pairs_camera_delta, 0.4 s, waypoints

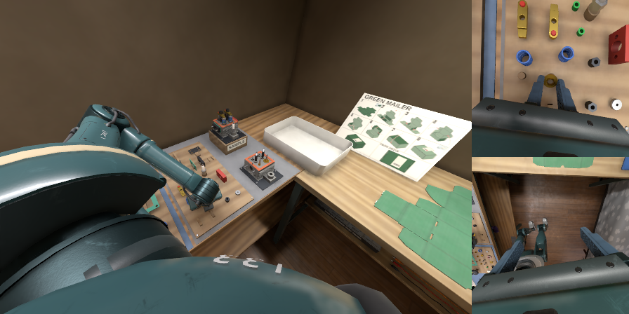R 452 70 52, 0 74 67, 79 41 -46, 110. L -128 181 635, -20 40 89, 89 -30 34, 25. Base. Head 38 42. Camera 579, 0 -74 -67

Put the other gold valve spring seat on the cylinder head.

R: position x=+0 y=+0 z=+0 | L: position x=+0 y=+0 z=+0 rotation rx=+0.3 ry=-0.4 rz=+0.1 grip=-14 | base forward=+0 left=+0 turn_left=+0.0 | head pan=-0.1 tilt=+0.0
